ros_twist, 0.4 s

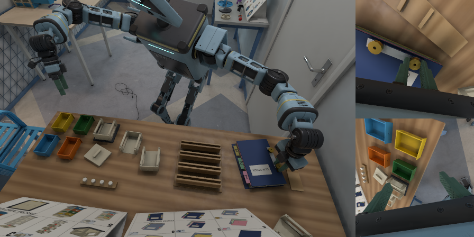R 633 -244 962, 23 34 -91, -50 -76 -41, 100. L 386 753 854, 0 0 -100, 65 76 0, 22. Base. Camera 913 569 1583, -54 -33 -78, -54 84 2

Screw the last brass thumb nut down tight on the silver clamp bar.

right_twist: {linear: {x: 0.000, y: 0.000, z: 0.000}, angular: {x: 0.00, y: 0.00, z: 0.00}}
right_gripper: {position: 0.100}
left_twist: {linear: {x: 0.002, y: 0.000, z: -0.001}, angular: {x: 0.00, y: 0.01, z: -1.99}}
left_gripper: {position: 0.000}
cmd_vel: {linear: {x: 0.000, y: 0.000}, angular: {z: 0.000}}
